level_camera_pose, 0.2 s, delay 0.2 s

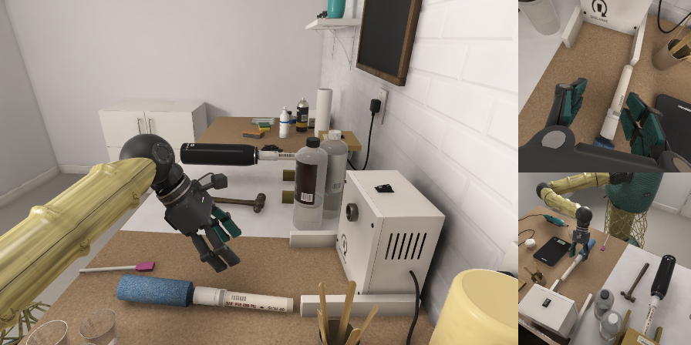R -68 381 458, 51 85 7, 2 7 -100, 68. Camera 504, 0 43 90, 100 1 0
R483595364551585507502507400068

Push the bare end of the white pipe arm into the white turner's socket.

R486598355551586496492499400068
